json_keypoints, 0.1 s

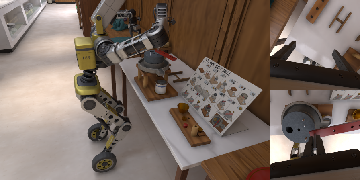R 384 -148 337, 1 0 -100, 20 -98 0, 9. L 385 301 252, 24 9 -97, 34 -94 0, 110. Base. Camera -108 -1144 697, 27 80 -54, 95 -31 1
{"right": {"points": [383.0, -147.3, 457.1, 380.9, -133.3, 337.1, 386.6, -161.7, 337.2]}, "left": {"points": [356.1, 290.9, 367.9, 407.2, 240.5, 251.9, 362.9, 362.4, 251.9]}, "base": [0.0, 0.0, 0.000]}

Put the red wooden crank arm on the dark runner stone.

{"right": {"points": [360.6, -134.3, 460.1, 356.6, -125.5, 340.1, 366.0, -143.2, 340.2]}, "left": {"points": [356.2, 291.1, 368.2, 407.2, 240.6, 252.2, 362.9, 362.5, 252.2]}, "base": [-0.1, 0.1, 0.000]}
